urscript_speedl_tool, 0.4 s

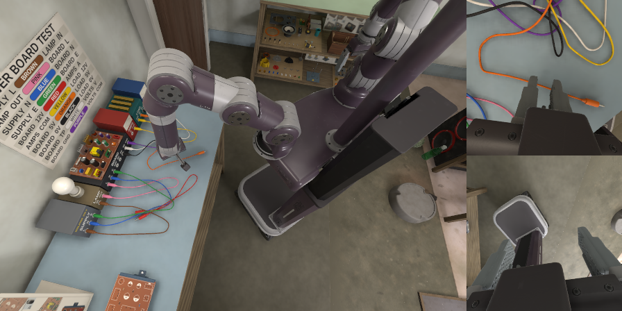R 529 646 763, 0 100 0, 97 0 24, 94. L -221 801 405, -17 93 32, 87 -2 50, 21. Base. Camera 872, 3 90 44, 100 -4 0

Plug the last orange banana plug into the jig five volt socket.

speedl(in_tool([-0.001, 0.001, 0.000, 0.00, 0.00, 0.00]), a=5) # right
rq_move(0) # right
speedl(in_tool([-0.003, 0.035, -0.004, -0.24, 0.06, 0.64]), a=5) # left
rq_move(198) # left
set_base([0.000, 0.000, 0.000])
